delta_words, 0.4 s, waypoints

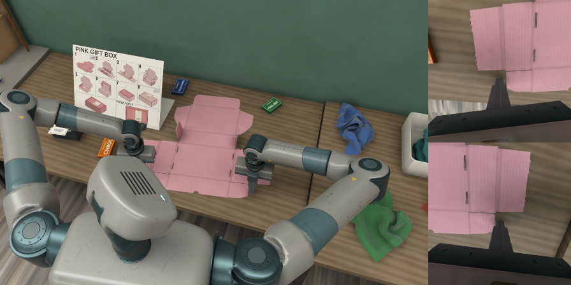R 107 1171 689, 0 100 0, 97 0 -26, 0. L -311 1172 762, -1 100 0, 100 1 -9, 0. Base. Camera 1972, -2 79 62, 100 3 0

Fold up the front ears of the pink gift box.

R left 4 down 9 away 3 tipaway 0 open 1 L right 10 down 8 near 1 tipaway 0 open 1 B500500500
